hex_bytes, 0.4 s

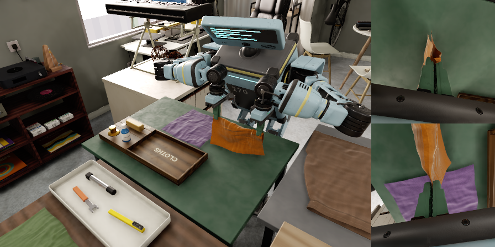R 110 622 980, 1 100 -2, -66 -1 -76, 2. L 272 620 836, 0 100 0, -64 0 -77, 2. Base. Camera 755, -3 55 83, 100 6 0

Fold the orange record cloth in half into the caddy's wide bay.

455AA171A800800800F40459A7C7298067E57EEFFF800800800
